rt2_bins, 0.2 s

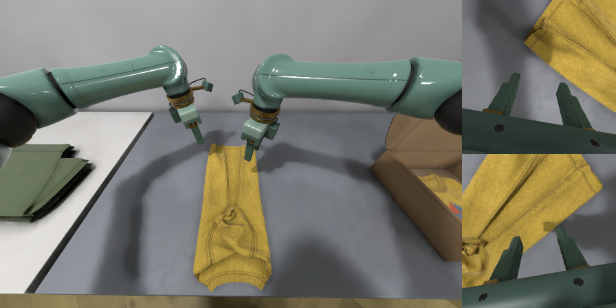R 549 -64 103, 2 10 -99, 85 -52 -3, 47. L 625 111 105, 6 -16 -98, -91 -41 2, 52. Base. Head 0 45. Camera 217 0 424, 71 0 -71, 0 -100 0

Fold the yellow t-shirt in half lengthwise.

0 143 125 125 134 126 156 146 130 122 125 125 127 108 135 128 128 128 128 128
